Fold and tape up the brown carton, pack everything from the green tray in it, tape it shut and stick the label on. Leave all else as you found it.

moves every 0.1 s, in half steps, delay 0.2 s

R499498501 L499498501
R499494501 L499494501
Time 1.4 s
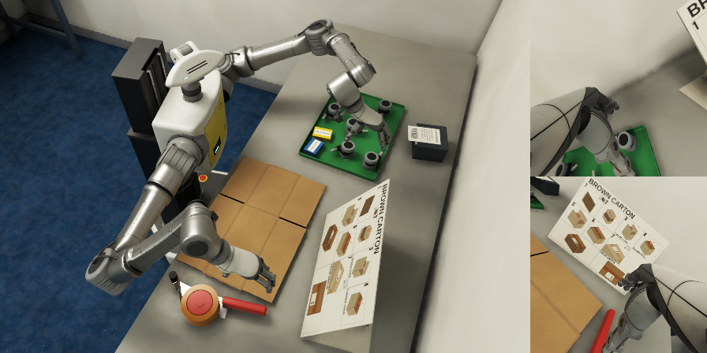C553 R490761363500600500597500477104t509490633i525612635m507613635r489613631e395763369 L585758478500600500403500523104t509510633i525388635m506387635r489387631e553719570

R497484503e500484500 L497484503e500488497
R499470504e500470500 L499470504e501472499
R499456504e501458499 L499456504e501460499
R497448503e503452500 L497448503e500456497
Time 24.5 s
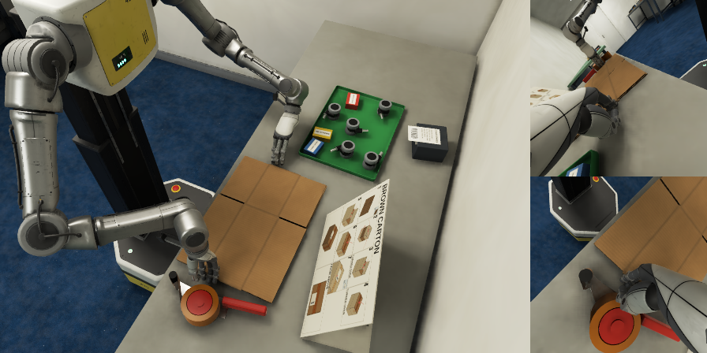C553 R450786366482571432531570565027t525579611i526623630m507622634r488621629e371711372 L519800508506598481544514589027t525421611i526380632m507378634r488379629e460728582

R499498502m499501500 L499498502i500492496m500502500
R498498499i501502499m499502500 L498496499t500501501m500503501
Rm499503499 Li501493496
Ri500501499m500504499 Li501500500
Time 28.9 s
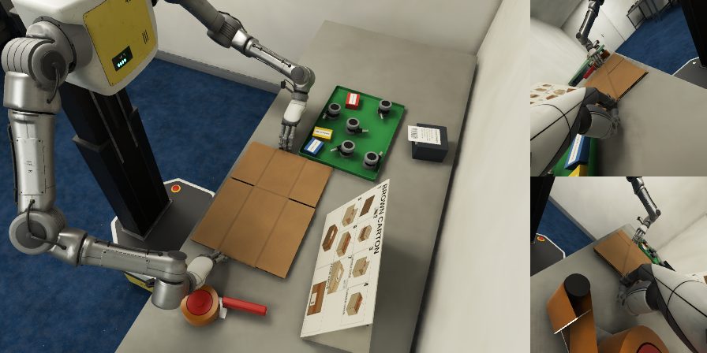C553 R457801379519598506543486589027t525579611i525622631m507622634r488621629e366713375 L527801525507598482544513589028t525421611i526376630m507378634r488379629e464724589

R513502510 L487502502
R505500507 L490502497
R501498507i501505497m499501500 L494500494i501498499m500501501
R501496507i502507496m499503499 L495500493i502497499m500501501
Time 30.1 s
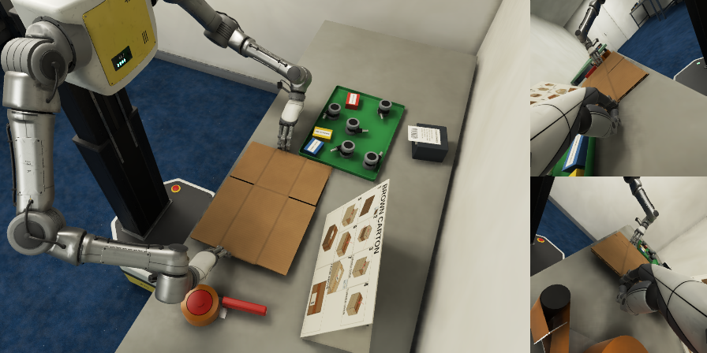C553 R459795381518598506542487590025t525579610i526620631m506620635r488621629e367712373 L525801525507598481541515590024t525421611i526382633m506380635r488379629e462724590

R505482519500498500500t500499502i502515492 L493508484t500499499i501492497m499481494
R505476519499498502500i502515492 L493508484i501492497m499481494
R506468522496500503500i502514492m499518493 Lt500501501m500481493
R508460523494500503500i502517491m499519493 Lt500501502i501489495m500481494
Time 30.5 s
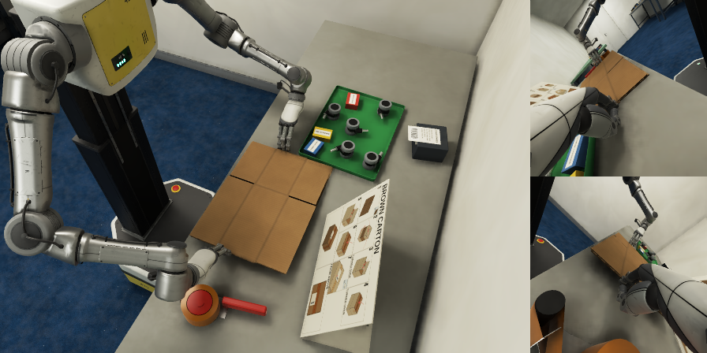C553 R459792381518598505541488590023t525579611i526618633m506619635r488621629e366711373 L524801524507598481541515590021t526420610i525383633m506383635r488379629e462724589

R511450526493498505500i501516492m499519493r500501499 L493508487i500491496m501481494
R513440530494498503500i501512494m500519493 Li500492496
R513438535494500503500i501514493 L493508484
R513442539494500503500m502519494 Li499489494m501481494
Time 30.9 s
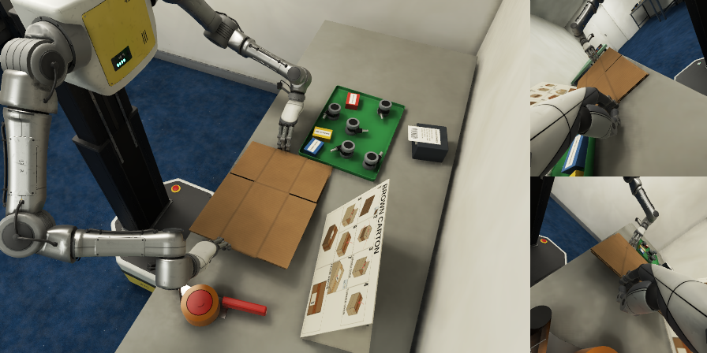C553 R460783382515599500542494591023t525579612i525618632m505618635r488621629e364707370 L525801524507598480541515590022t525421611i526384633m506383634r488379629e462725589

R514448540494498503500i501512495m502519494r500504499 L491508483i499483491m501481494
R516456541495498502500m503519494r500506499 L492508482i499484493m502481494
R516464541496498503500i500516493m503519494r500509497 L490508481i499488495m502481494
R516470541496498503500m502519494r499513495 Li498490496
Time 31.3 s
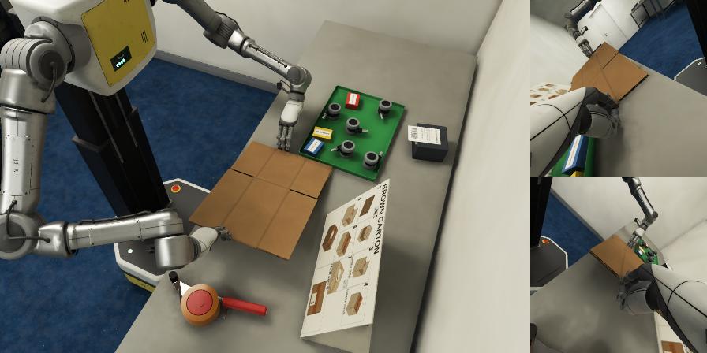C553 R461771385513599494542500591019t525579612i526614634m506613636r488617630e362703366 L524801524507598481541515590020t525421612i525385632m506385634r488379629e462725589

R515476543496498503500t500500499i498518492m502519495r498518492 L490510481i499486494m503481495
R513476535495500504500i497517491m501519494r498515493 L493508484i499489495m503483495
R508478527i497514491m500514496r499502499 Li500495498m501489498
R509480525t500501499i499508495m499509498r500493503 L493502487i501499500m500493500
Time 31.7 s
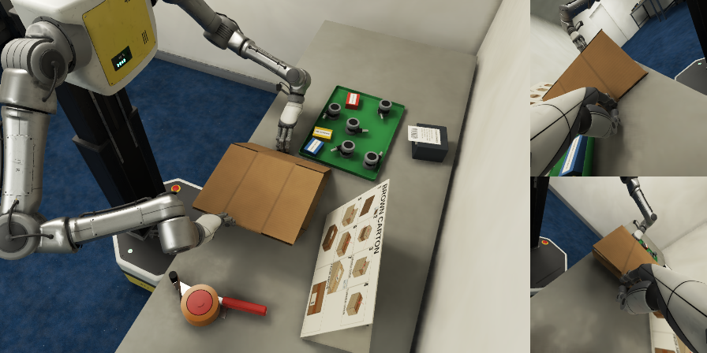C553 R464764391512599492542502591029t525579611i525624630m507624633r487628626e364702365 L524801523507598481541515590026t525421612i525379631m508379632r488379629e461725588

R507488520i501498501m498499501 Lt500500499i502504502m498496501
Ri502491505m498492503 Li502506503m497499502
Rt500499501i502492505 Li501500501m495501503
Rm499498501 Lt500499499i500499500m495501503
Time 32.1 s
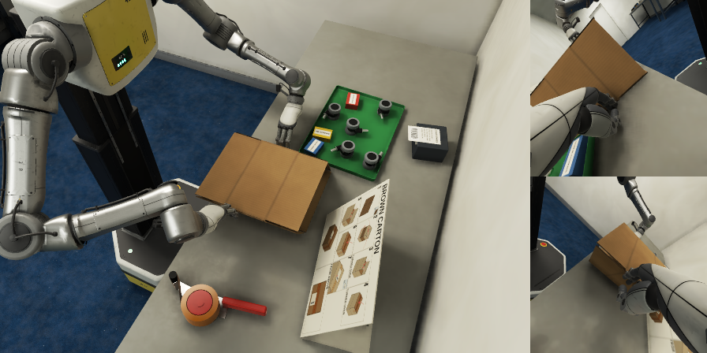C553 R466760395511599492542503591034t526580610i524631626m506629633r487624628e366702365 L523801521507598481541515590026t525421611i526380631m508377633r488379629e461725588

R498498503m499500501 Li500493496
Rm499500501 Lt500500501i499495497m498501500
R507486513501500503500 L498506495503500502500i500497498m500500498
R515468531502500505500i500499500e531506501 L497504489505500507500t500501501m502499497
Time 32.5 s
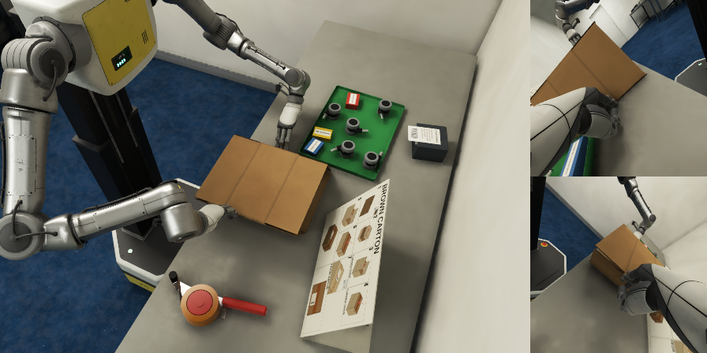C553 R465760395511599491542503591028t525579611i526625630m504621636r487623628e367702365 L523801521506598480542515590026t526420610i526378631m504378636r488379629e461725588

R522462547507500508500i501498501r500499500e544508504 L495504481502500513500i501494497m504499496
R526466556511500509500i501497501r500498501e551510508 L492506477498502515500i501492496m505497497
R529478559517500507500m500502499r500497501 L489504474495502518500i500492496m505496498
R526496560526500503500 L488500473492502518500m500498501
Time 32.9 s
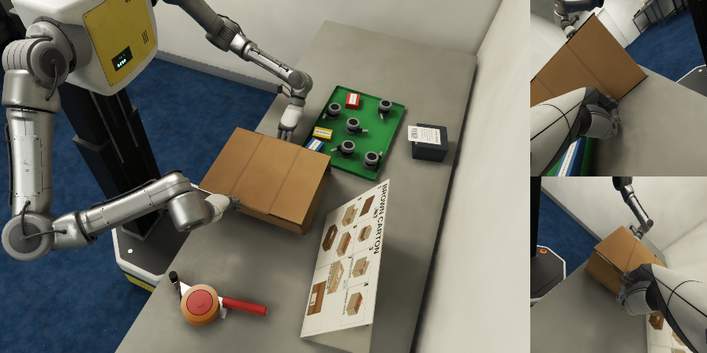C553 R469754402506600495542502591026t525579611i526622631m504619637r487622629e371703365 L522802518499598480541519589026t525421611i526380632m507379632r488379629e463725586

R524504557517500503500 L488498473488502514500i499492496m496502504
R521508553500500504500 L486498476485502510500m493506505
R519508547487498507500 L488496480484500507500i500493495m493505504
R517506544479498509500i500501500 L492494482485500506500i501493496m499500500
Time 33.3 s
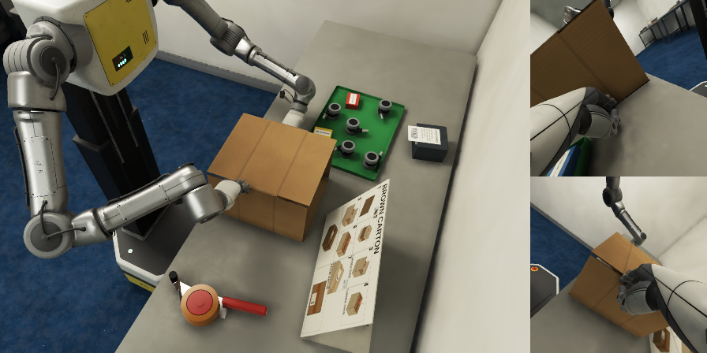C553 R475753415503600507542493590025t525579611i526620631m504620636r487619629e380707368 L519802512487595473540530587028t525421611i525376630m507378634r488379629e467726580

R515504538475500509500t500501499 L492496482490500506500i502493496m503497498
R511504534474500511500 L491498483494500503500m503497498
R511502526476500510500 L490494485i502494496m502498499
R509500521479500509500t500500499 L491486488i501496497m501498499
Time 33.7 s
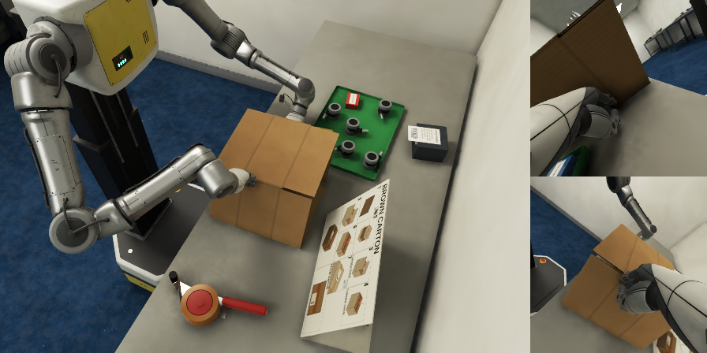C553 R479755423496599491541510590025t525579611i526620632m504620636r487619630e391709372 L517802508483592464538539584029t525421611i526373629m505379635r488379629e468727576

R503500515485500506500m500501500 L493468492496500503500t500499499i500497498m501497498
Rt500499501i500502499 L495450493494500503500i499502501m501495497
R497498501500500500500 L495434493492500502500t500499499i499503502m501494497
R497496498503500499500 L493426492491500504500m501494498
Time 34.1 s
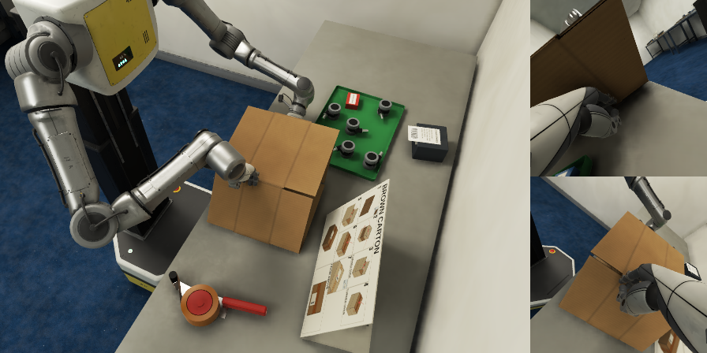C553 R480755426490597478540524588024t526580610i526619632m504620636r487619630e401709375 L516799506482591463538541583029t525421611i527372628m506379635r488379629e467727577

R495496497505500498500 L495440493t500501501i500501500m500496499
R495500497505500498500i501505498 L497458494m499492498
R497502498505500498500 L497470494m498488497
R497502498505500498500 L497472494m498484495
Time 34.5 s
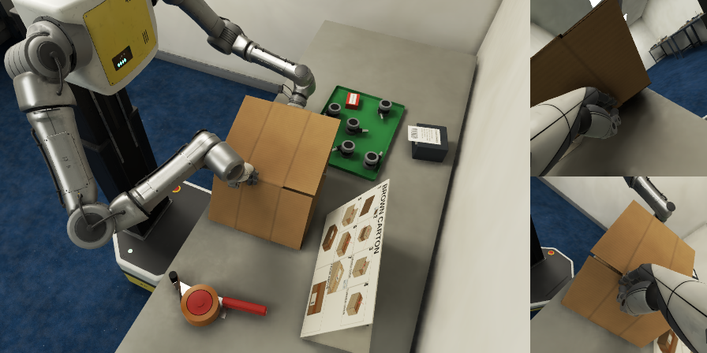C553 R480754426491598480541522589022t525579611i526616633m504616637r487619630e400709374 L516784504481589458537546581025t525420611i526377630m507382635r488379629e465726582

R497500498505500498500 L497472494m499481493
R496500500504500497500m499506498 L494472494m501482493
R496500500504500497500 L494472494m503482493
R496502500505500498500i501508497m499507498 L495474493m505483493
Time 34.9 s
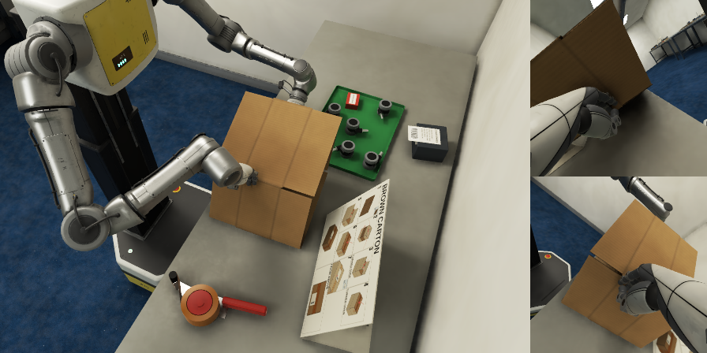C553 R480753425493599485541516590020t525579611i526615634m504615637r487618630e397709373 L516779504480589458536546581027t525421611i526376630m505380636r488379629e464725584

R497502501506500497500 L497476494m505484493
R497502501506498497500 L495476493m504486493
R497500501505500498500 L495476493m500487493
R497500501505500498500i501509496 L495476493i500500501m496488494
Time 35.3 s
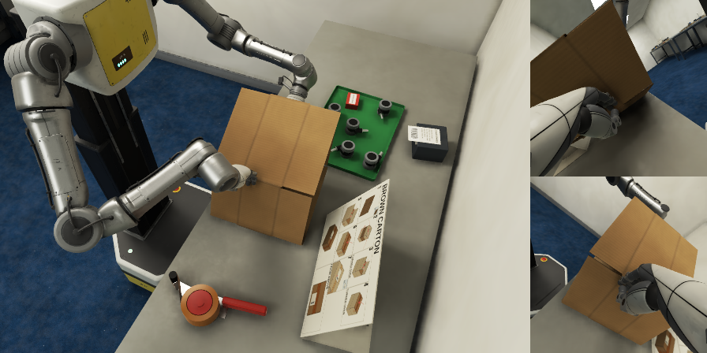C553 R479753424496599491542510590020t525579611i526614634m504614637r487619630e393709372 L516774504480589458536547581028t525421611i526376630m509377635r488379629e464725586

R497500501506500497500t500501499 L495476493m493488495
R496500503506500497500i501509496 L495474493m492488496
R496500503506500497500t500501499 L495474493504500497500m495490497
R496500503506498497500 L495474493507500495500t500499499m500492498
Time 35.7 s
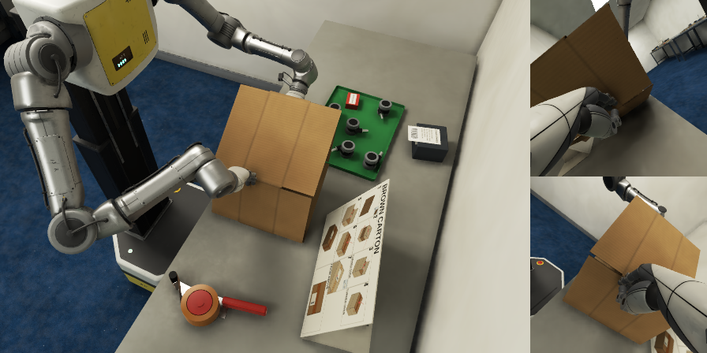C553 R479753423498600495542505591020t525579611i526615634m504614637r487619630e391709372 L515770504480588457536547581028t525421611i526376630m505377633r488379629e464724588

R497498501506498497500t500499501i501509496 L495474493509502496500i500499500m506493499
R499498502506500497500m500508498r500501500 L497474494509502496500t500499499i499498499m511494499
R499498502508500498500 L497474494507502495500i499496498m512494499
R497498501508500498500i500510496 L494474494507502495500t500501501i498494497m511493497
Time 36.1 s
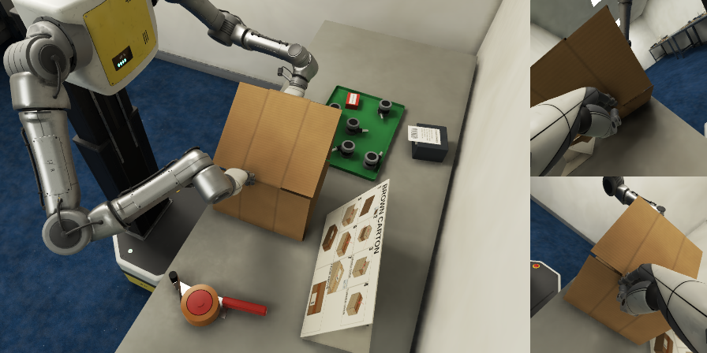C553 R478753422501600501542499591020t525580611i527615634m504615637r487618630e388709371 L515763503482590461537543583026t526420610i526378631m504378635r487379629e465723590

R497498501506500497500m500506499 L494474494509502496500i498492496m505491496
R497500501507500495500 L495476493509500496500i498491495m498489495
R499500502509500496500 L495476493507500495500i497491495m491489494
R498500503509500496500m500506498 L495476493506500497500i498493496m489491495
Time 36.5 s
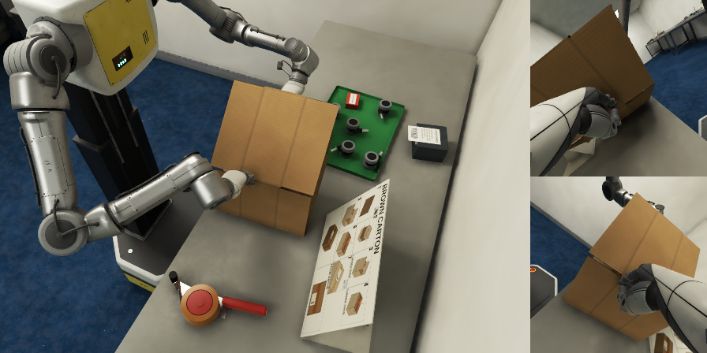C553 R478753422503600506542494591020t525579611i527615634m504615637r487619630e386709371 L515758503484593467538537585027t525421611i526377631m513378635r488379629e466721592

R500500504507500495500 L497476494508500498500i502493496m489493496
R500500504507498495500 L495478493509502496500i507495497m490496498
R500500504508498498500 L495478493509502496500i511496498m495498501
R498500503508500498500m500508498 L495478493509500496500i512497498m502502503
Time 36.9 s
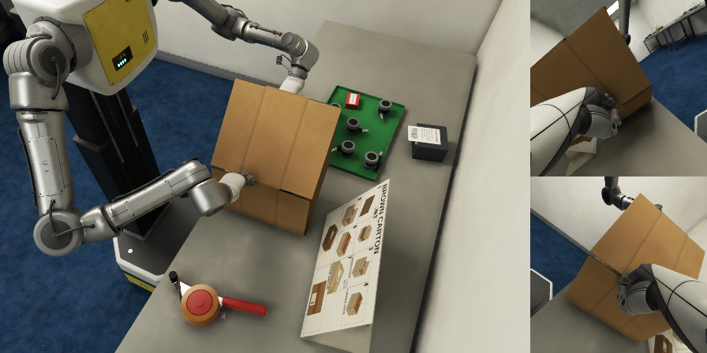C553 R478754421506599511542487590020t525579611i527615634m504615637r487618630e383709371 L515753503487595471539531587030t525421611i522375629m502375632r488379629e468719593

R498500503509500496500 L495480493509500496500i510502501m508505504
R498502503507500495500i500509496m500506498 L495480493509500496500i503504502m511504503
R500502504507500495500t500500499 L495480493507500495500i494505503m511500501
R501502503509500496500t500501499m500504499 L497480494507500495500i489499500m509494498r500498499
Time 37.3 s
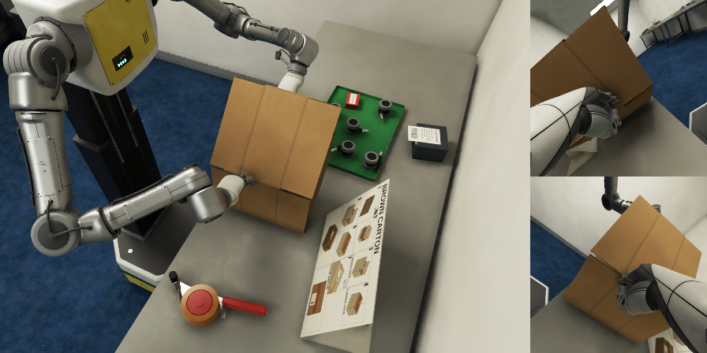C553 R478755421508598517541481589022t525579611i526617633m503617637r487619630e381710371 L515749502489597477540525588024t525421611i534380631m506382636r488379629e470717594

R499502502509500496500t500501499 L495480493508502498500i490494497m503489494r500495498
R499500502507500495500t500501499 L497480494508502498500i492492496m494492495r499492496
R500500504507500495500i500509496 L495480493509500496500t500500499i493489494m489492495r499492496
R500502504509500496500t500499501 L494482494509500496500t500499499i500492496m489490494
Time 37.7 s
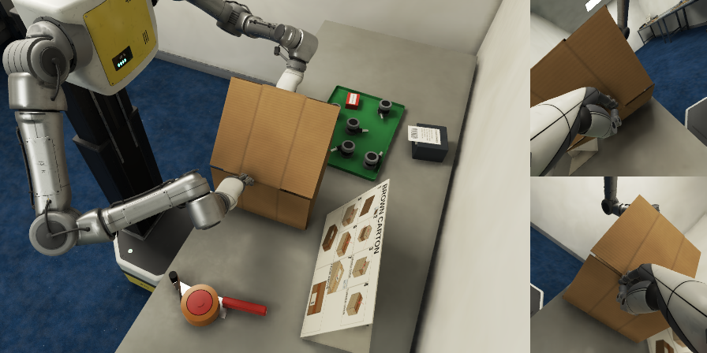C553 R478756421510597523540475588021t526580610i526617633m503617637r487619630e380711372 L515744502491598482540520589024t525421611i525380632m512381635r488379629e473716594

R500502504509500496500t500499502 L493482492507502495500t500499499i507492496m488489495r501497499
R500502504507500495500 L494482490507502495500i512492496m493490497r502502502
R501502507507500495500 L495482493508500498500t500501501i512494496m499495500r502507504
R501502507509500496500m501507498 L495482493508500498500i512494496m506500503r502506503
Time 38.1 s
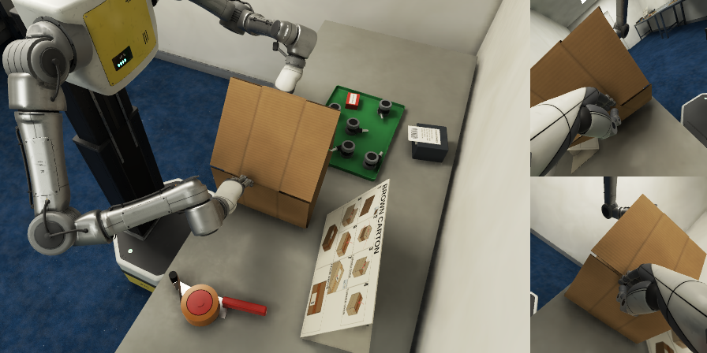C553 R478757421513595528540469586020t525579611i526616633m503615637r487617630e378712373 L514740501495599487541514590029t526420610i523376630m500375631r487374627e476714594

R502502505509498496500r500501499 L493484492509500496500i508495496m511504504r501503501
R500502504507498495500r500501499 L494484490509500496500i500495498m511504504r500500499e519498483
R499502506507500495500 L494482490509500496500i489500501m510502502r499499499e520496481
R499502506509500496500 L496482491509500496500i489505503m503499499e520494484
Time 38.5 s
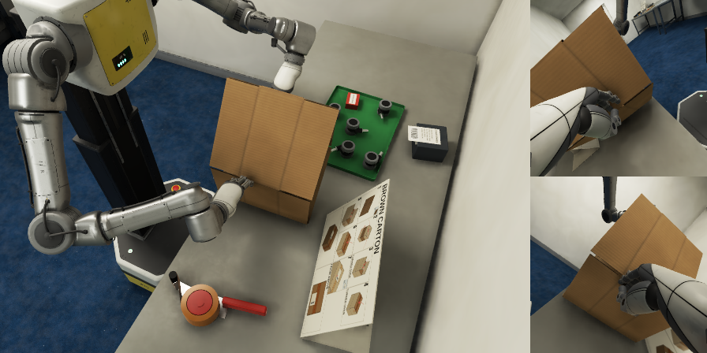C553 R478758421515593533539464585021t525579612i526617633m504616637r487619630e377713375 L514736500496600492541509591027t525421611i535378630m507379635r488380630e479712593

R500504504509500496500 L495484493509500496500i489499499m495493495
R500504504506500497500m500504499 L495484493508500498500i489492496m489492495
R500504504506500497500 L495484493506500497500i496492496m489493494r501498500
R502504505507500495500 L495484493507500495500i504494497m489491494r500499500
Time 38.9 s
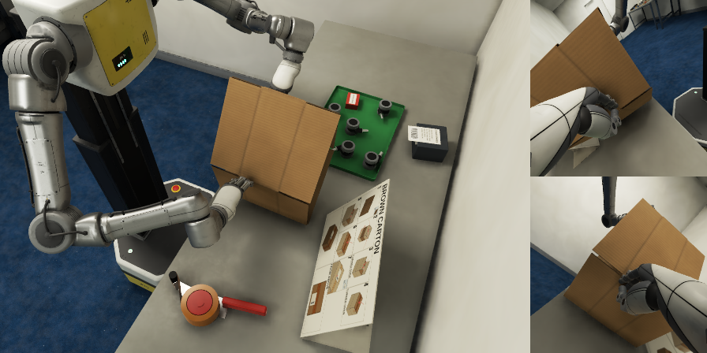C553 R478760422517591539538458582023t525579612i526619632m504617636r487619629e376715376 L513732499499600499541501591023t525421611i523382632m510383636r487379629e483711590

R501504507507500495500m500505499 L494486490509500496500i512493497m493488494
R501502507509500496500t500500499 L494486490509500496500i511496499m499488497r500501500
R501502507509500496500 L494486490509500496500i511502501m506494500
R502502508507498495500t500500499 L494488490509500496500m511501503
